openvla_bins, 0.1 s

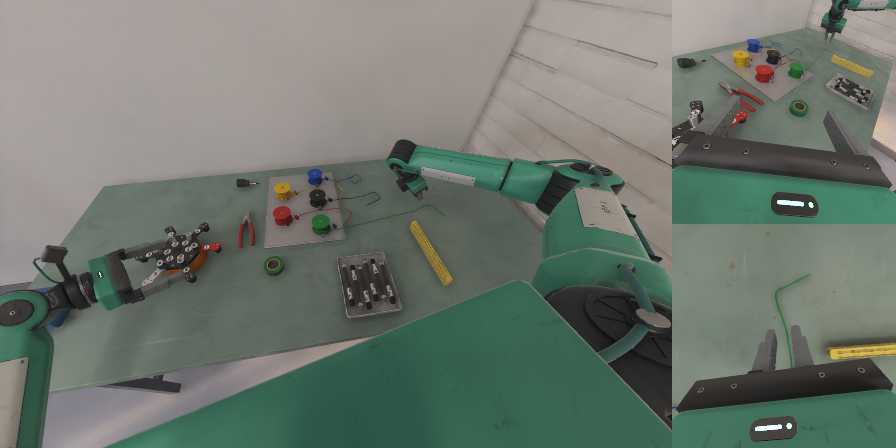R 291 -105 802, 49 43 76, 31 73 -61, 20. L -389 83 520, 69 -32 65, 70 54 -47, 110. Base. Head -20 50. Camera 642, 0 -64 -77

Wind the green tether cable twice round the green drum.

141 127 136 125 118 130 46 128 128 128 128 128 128 255 128 128 128 128 128
